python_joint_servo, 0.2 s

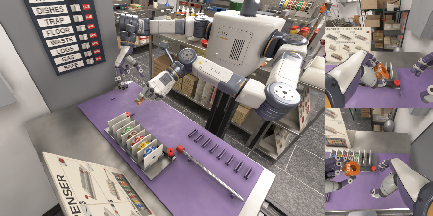R joints 83 51 -69 98 81 -81 78, 587 -193 209, -18 51 -84, 87 -31 -38, 72, tips 15 3 124, 24 90 126, 7 90 126, -10 40 65, -22 39 59. L joints 77 16 -80 101 23 -79 116, 622 -85 193, 36 -50 -78, -91 -37 -19, 35, tips 15 -12 125, 15 -79 125, 6 -45 63, -10 -42 56, -22 -42 51. Torso joints 721. Base. Camera 930 323 568, -55 -53 -65, -71 70 4
right.servo_j([1.449, 0.897, -1.209, 1.717, 1.412, -1.407, 1.359])
right.gripper.move(0.072)
right.move_thumb(0.015, 0.003, 0.124)
right.move_index(0.024, 0.090, 0.126)
right.move_middle(0.007, 0.090, 0.126)
right.move_ring(-0.010, 0.040, 0.065)
right.move_little(-0.022, 0.039, 0.059)
left.servo_j([1.350, 0.277, -1.389, 1.761, 0.410, -1.370, 2.021])
left.gripper.move(0.035)
left.move_thumb(0.015, -0.012, 0.125)
left.move_index(0.015, -0.079, 0.125)
left.move_middle(0.006, -0.045, 0.063)
left.move_ring(-0.010, -0.042, 0.056)
left.move_little(-0.022, -0.042, 0.051)
torso.move(0.721)
base.move(0.000, 0.000, 0.000)

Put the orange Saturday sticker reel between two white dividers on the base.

right.servo_j([1.418, 1.024, -1.239, 1.802, 1.359, -1.364, 1.239])
right.gripper.move(0.073)
right.move_ring(-0.010, 0.040, 0.066)
right.move_little(-0.021, 0.039, 0.059)
left.servo_j([1.422, 0.230, -1.413, 1.608, 0.570, -1.317, 1.818])
left.gripper.move(0.020)
left.move_thumb(0.016, -0.025, 0.124)
left.move_index(0.016, -0.065, 0.124)
left.move_middle(0.006, -0.045, 0.062)
left.move_ring(-0.011, -0.042, 0.057)
torso.move(0.722)
